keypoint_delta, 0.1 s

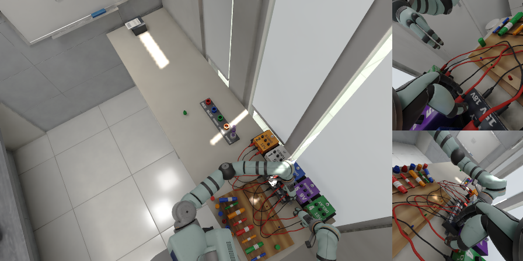R 387 1324 130, 0 100 0, -43 0 90, 34, tips 12 16 104, 18 63 105, 4 63 105. L 370 1410 266, 0 100 0, -51 0 86, 20, tips 12 -23 104, 18 -57 105, 4 -55 104. Base. Camera 1509, -8 90 42, 100 8 0

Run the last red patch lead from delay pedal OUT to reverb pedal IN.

R466502510496500504502500497t500500500i500500500m500500500 L497490498498500503503500495t500500501i500501500m501497501 B500500500
